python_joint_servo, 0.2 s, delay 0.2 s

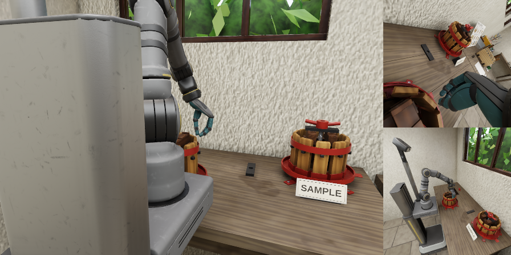R joints -36 12 -23 118 -24 57 100, 409 27 200, -14 19 -97, 27 -94 -22, 1, tips 13 33 104, 20 47 105, 5 45 105. Torso joints 583. Base. Camera -388 -269 444, 89 37 -26, 38 -93 0
arm.servo_j([-0.630, 0.202, -0.401, 2.056, -0.421, 0.995, 1.738])
arm.gripper.move(0.001)
arm.move_thumb(0.013, 0.033, 0.104)
arm.move_index(0.020, 0.047, 0.105)
arm.move_middle(0.005, 0.045, 0.105)
torso.move(0.583)
base.move(0.000, 0.000, 0.000)

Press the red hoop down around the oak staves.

arm.servo_j([-0.590, 0.211, -0.326, 1.983, -0.428, 0.914, 1.259])
arm.gripper.move(0.000)
arm.move_thumb(0.013, 0.042, 0.102)
arm.move_index(0.019, 0.041, 0.104)
arm.move_middle(0.005, 0.039, 0.103)
